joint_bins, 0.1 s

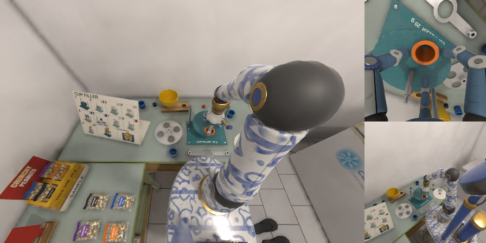R joints -2 7 -5 131 1 41 -98, 383 -12 164, 0 0 -100, -9 100 0, 69, tips 0 -42 146, 37 21 146, -37 21 146. Torso joints 588. Base. Camera 12 152 756, 57 0 -82, 1 -100 0

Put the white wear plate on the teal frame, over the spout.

129 120 127 122 127 143 135 107 128 128 128 128 128 128 128 128 128 128 128 128 128
